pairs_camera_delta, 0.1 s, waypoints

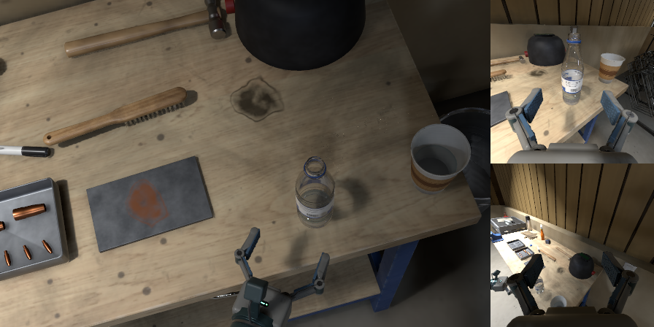R 378 -181 624, -81 -45 37, 55 -81 19, 96. L 67 117 983, 39 -78 48, 92 32 -24, 96. Camera 1066, -10 -41 -91

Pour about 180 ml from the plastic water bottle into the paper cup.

R: position x=+0 y=-1 z=+0 | L: position x=-7 y=+4 z=-24 rotation rx=-0.1 ry=+0.2 rz=+0.0 grip=-1
